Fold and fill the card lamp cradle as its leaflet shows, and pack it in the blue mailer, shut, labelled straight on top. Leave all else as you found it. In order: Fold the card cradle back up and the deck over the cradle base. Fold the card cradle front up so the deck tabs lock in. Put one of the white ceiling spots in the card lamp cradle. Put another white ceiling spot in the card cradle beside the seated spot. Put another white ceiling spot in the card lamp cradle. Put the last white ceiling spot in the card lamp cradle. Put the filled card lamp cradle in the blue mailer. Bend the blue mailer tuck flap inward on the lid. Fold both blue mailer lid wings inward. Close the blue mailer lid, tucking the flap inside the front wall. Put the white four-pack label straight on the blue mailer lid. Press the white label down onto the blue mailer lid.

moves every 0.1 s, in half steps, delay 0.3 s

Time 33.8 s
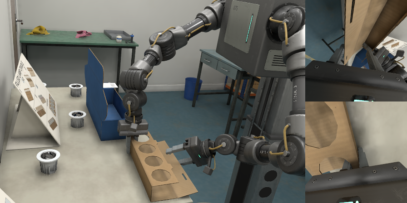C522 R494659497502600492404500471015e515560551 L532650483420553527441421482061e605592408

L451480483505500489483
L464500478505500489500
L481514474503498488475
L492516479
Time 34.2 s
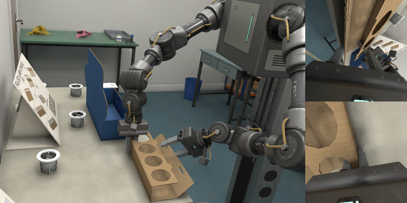C522 R494659497502600492404500471015e515560551 L526642481424559528435427480061e598586402

L492510488501500498500
L488508493
L483506493500500500496
L485506495
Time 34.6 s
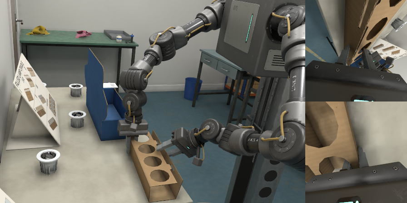C522 R494659497502600492404500471015e515560551 L522643478429564530430432477037e594581398

L487504494499500502497
L491506496
L490506498
L490508498499498502500
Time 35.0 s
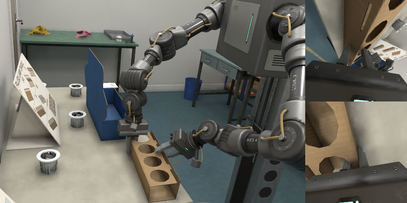C522 R494659497502600492404499471015e515560551 L521644477430564530429433478033e593580398

L490510498
L490512498
L488512497
L486512496
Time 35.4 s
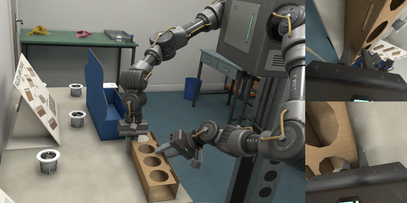C522 R494659497502600492404499471015e515560551 L521645477429564530430433478031e593580398

L485510495
hold
L496500498500500500518
L525476507
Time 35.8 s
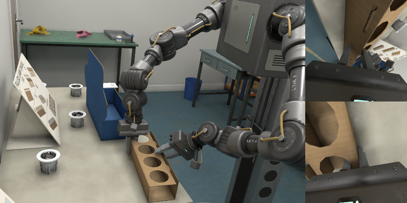C522 R494659497501600492404499471015e515561551 L520646477429563530430432477031e593581398

L552452516
L548458514e524500495
hold
hold
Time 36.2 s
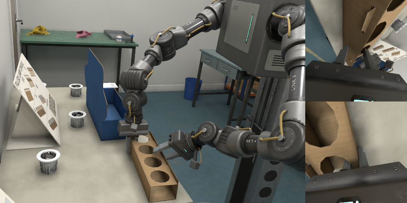C522 R494659497502600492404499471015e515560551 L521644477429563530430432478050e594581398

hold
hold
hold
hold
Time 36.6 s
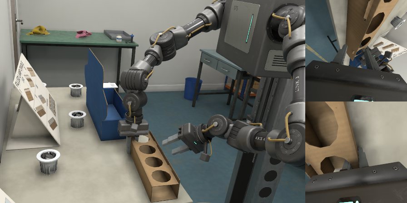C522 R495659497502600493405500470015e515560551 L528639479429564530430432478050e597580397

hold
hold
hold
L499500502
hold
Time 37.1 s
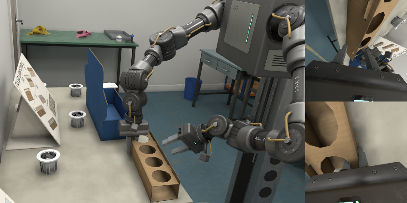C522 R495659497502600493405500470015e515560551 L527639479429563530430432478050e597580397

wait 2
R501504503
R501498503498500499523
hold
R497496501
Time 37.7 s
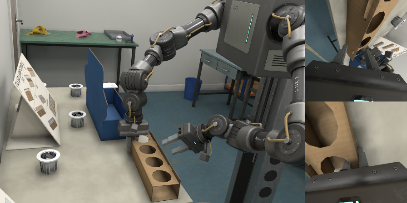C522 R495659497502600493405500470015e515560550 L528639479429563530430432478050e597581397

hold
R500500500
hold
hold
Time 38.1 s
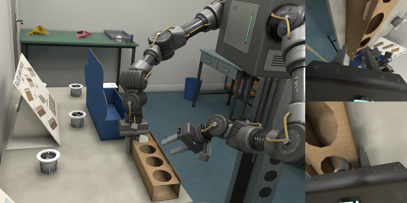C522 R495658497502600493405500470028e514560552 L527639479429564530430432478050e597581397

hold
hold
hold
hold
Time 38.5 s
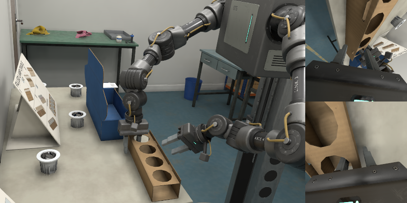C522 R495658497503600492405500470038e514560552 L527639479429564530430432478050e597581397

R501500503
hold
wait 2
R498476504e484480513
R498450506
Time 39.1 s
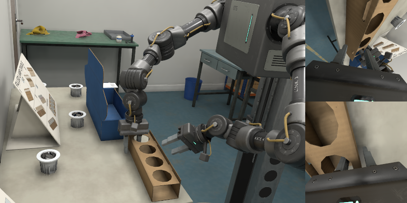C522 R495658498503600492405500470038e514560552 L527639479429564530430432478050e597581397

R497438507
R499438506
R499436506
R500436509502500501540 L496494505500502500540
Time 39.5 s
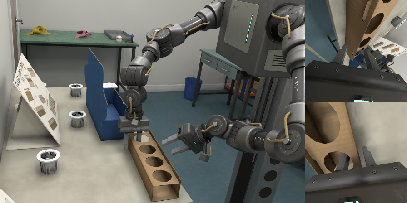C522 R494654498502600492405500470038e511557555 L527639479429563530430432478050e597580397

R502440531514498504540e480454506 L471468522508512501540
R504444556525496509540e481440494 L443436541514524502540
R508454578532496512540e483434499 L425422548515528500534
R509464589529496513538e482438507 L419422546511530496500
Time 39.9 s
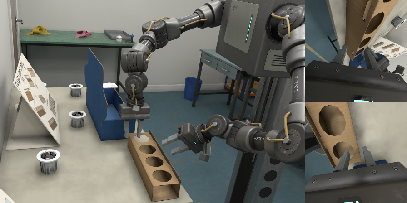C522 R494641500502600492405500470038e505550560 L527639480429564530430432478050e596580397

R510470592521498516500e478438525 L417422540507528494500
R509472594511500516500e474434541 L417420536501528492500
R508476591498502514500e469432565 L418418532498526490500
R503478584488504512500e470446585 L422416529493526491500
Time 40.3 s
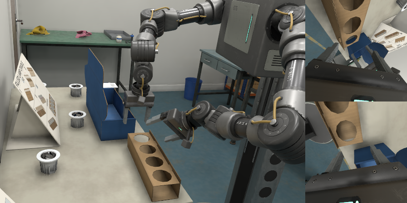C522 R496631513494599510406498467081e502538561 L514625488435560548427434484096e580570394

R502486555489502506500 L427414527489526491500
R501494522495502502500 L432410527487524490500
L437406525487522490500
L444404524486522492500
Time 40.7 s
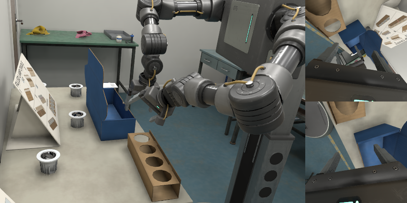C522 R497626531483598511406488468097e496526572 L497609494448563558422438498096e559553397

L449398528486522492500
L453400534486520492500e439402561
L451398542489516491500e443402567
L454408541493512491500e454416565
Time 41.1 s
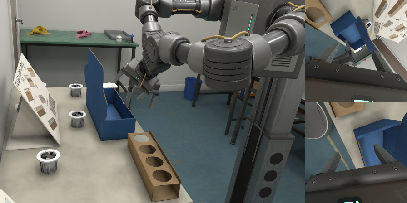C522 R497625533483598509406486469096e495525576 L484590500462571559419443517096e542535405

L471442527497508492500
L487476510
hold
L502500496
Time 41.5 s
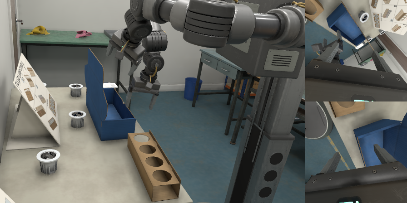C522 R497625534483598509406486469096e495525576 L475570507474578558419450530096e530516418

hold
B501500498
B504500491
B507500481
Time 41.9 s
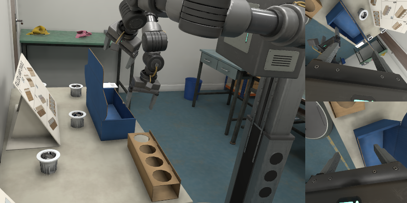C522 R497625533483598509406486469096e495525576 L473567508476578558418452532096e529513421

B511500471
R497502503 L496502505 B515499462
B519499454
B522499447
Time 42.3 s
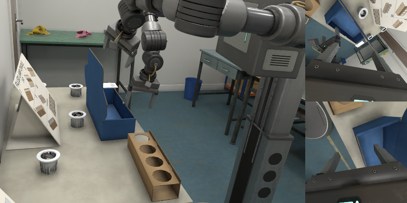C522 R496625536483598509405486472097e494525579 L471567512478578558419451534096e524514423

B525499440
R501500503 L499500502 B527498434
B529498427
B530498425
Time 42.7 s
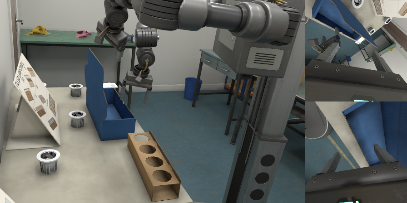C522 R489625552484598511402486485097e494525595 L461567531486578561425452545096e502514436

B531498424
B532498421
B532497419
B531497421
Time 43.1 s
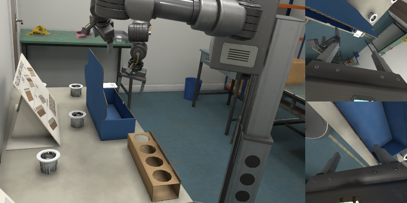C522 R483625578487598515401486507097e497525619 L451567564499578563436452560096e470514462

L503498503 B530497425
L504498502 B529498429
B528498433
B525498439
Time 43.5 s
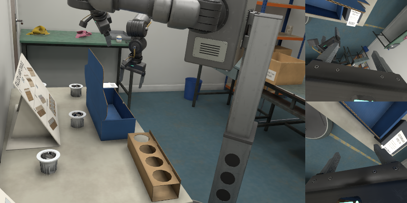C522 R483625609491598517406486530097e507525645 L449567602515578561452452574096e443514499

B522498445
B519499453
R501498498 L501498498 B515499463
L500498496502500501500 B511499470
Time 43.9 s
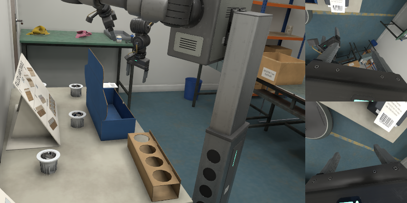C522 R489625634495598518414486549097e519525664 L454567635527578556469452582096e427513534

L499498493 B508499479
B504499489
R499498497 L500498496 B505499501
R499500497 B513499517
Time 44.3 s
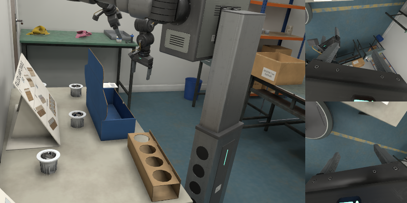C522 R495625648497598519421486559097e529525674 L460567653533578553479452585096e421514556

B526500537
R493504501 L490504502 B537501556
B545502567
L486506498 B548503570
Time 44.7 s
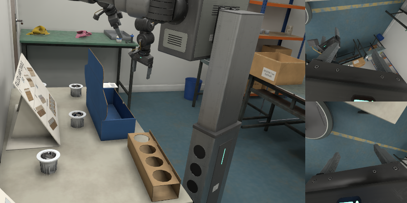C522 R493625649497598519421486559096e526525676 L459567654533578553479451585096e419514559

R495500496 L495500496 B545503568
R502496496500498500500 L504496495500498500500 B538502557
B529502543
B516501527
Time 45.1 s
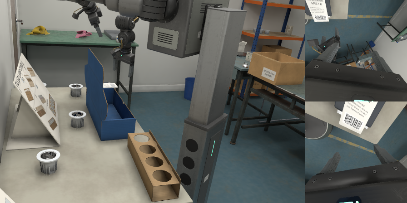C522 R463625648494598518412486545097e492525680 L428568647524578558465451580096e406514545

R508498501
R508498501 L510496502500502500500
hold
hold
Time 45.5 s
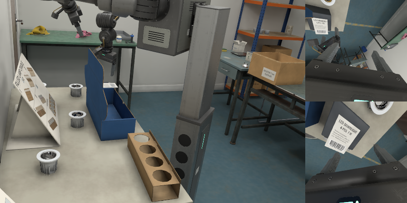C522 R441625642492598517406487532096e467525678 L407568637516578561454452574096e399514533

R497502501500502500500
hold
hold
hold
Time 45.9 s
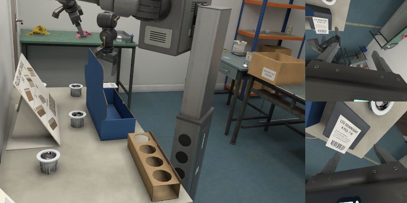C522 R443625642491598517406486532096e467525678 L409567637516578561455451575096e399514533

hold
hold
hold
L499544497496498498500
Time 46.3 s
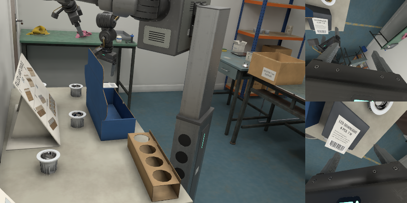C522 R442625642492598517407486533096e467525678 L408567637516578560455452575096e399514534

L501586494492498499500
L502612490484500497500
L498612488476504496500
L497612486467510496500
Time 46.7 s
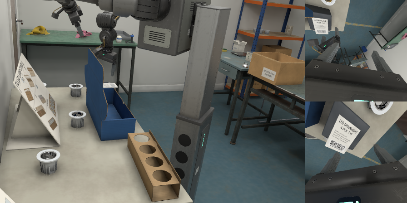C522 R442625643492598517407486533096e467525678 L408570637516578560454452575096e399515534

L496612483460514496500
L497608481460516496500
L497608481465514496500
L498608484471510496500
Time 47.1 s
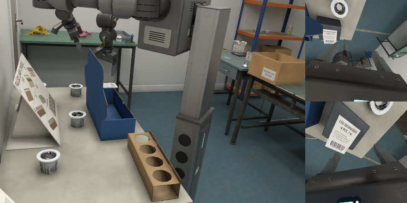C522 R442625642492598517407486533096e467525678 L408592635520586546455466583096e400524542

L499606487476506496500
L502606490479502498500
L503600493486500498500
L503566497
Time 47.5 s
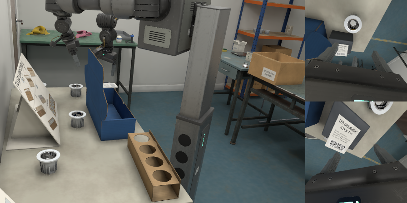C522 R442625643492598517407486533096e467525678 L407615631527594522463489592096e407529560

L501526498497500501500
hold
hold
hold
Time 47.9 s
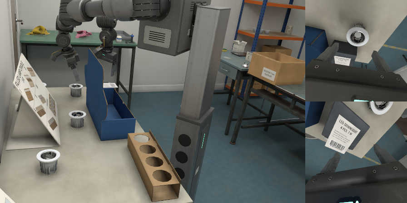C522 R442625643492598517407486533096e467525678 L408633630529595511464500593096e415540573

hold
hold
hold
hold
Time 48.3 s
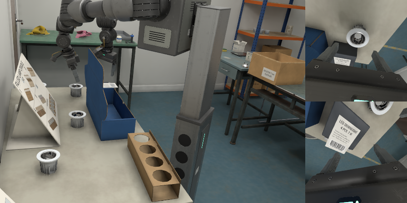C522 R442625642492598517407486533096e467525678 L408634630529595511464500593096e416540573

L502520501500498500500
L504540502
L505550504
L501544503
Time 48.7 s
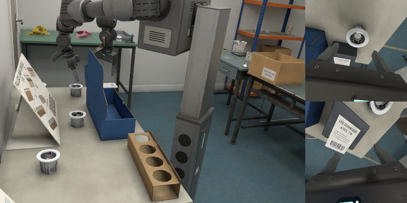C522 R442625643492598517407486533096e467525678 L408634630529595511464500593096e416540573

L501536503
L500526500
L500512500
hold
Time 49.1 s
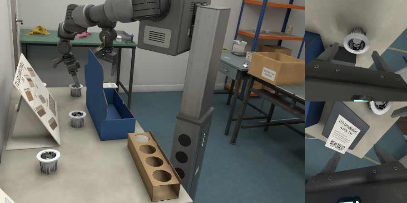C522 R442625643492598517407486533096e467525678 L408643630529595511463500593096e420546577

hold
L500500500500500500494
hold
hold
L500500500500500500494
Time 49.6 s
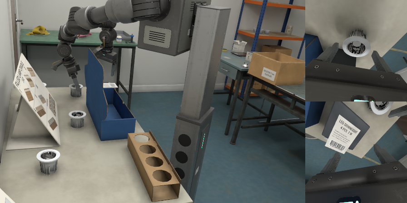C522 R442625643492598517407486533096e467525678 L408645630529595511463500593096e423549579

hold
L500500500500500500494
hold
L502498501500500500494
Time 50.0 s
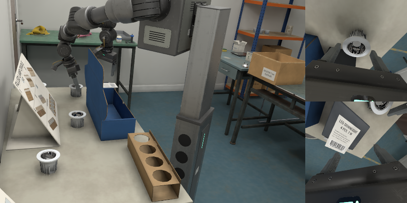C522 R442625643492598517407486533096e467525678 L408645630529595511463500593084e423549579

hold
L500498500500500500494
hold
hold
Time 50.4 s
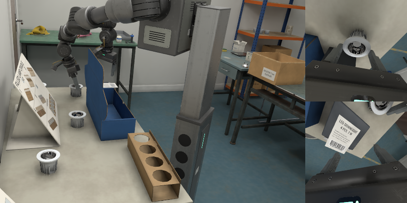C522 R442625643492598517407486533096e467525678 L408646630529595511463500593074e423549579

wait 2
L500472500
L498446495e457452464
L478438475506496507500e430448421
L462450453511492514500e421462387
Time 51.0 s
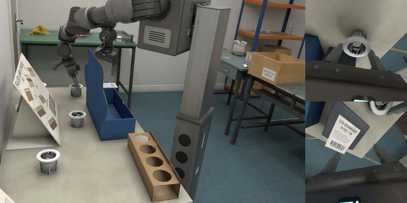C522 R442625643492598517407486533096e467525678 L408645630529595511463500593073e423549579

L452458431516488518500e422472353
L456462415518488519500
L469466401517488516500
L481472394515488515500
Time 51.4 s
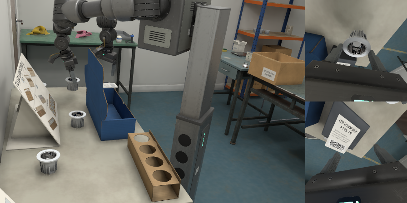C522 R442625643492598517407486533096e467525678 L403634625522596517460493591073e411540565

L492480388514488513500
L500486384512490512500
L508492386511492509500
L515494386510492507500e519494366
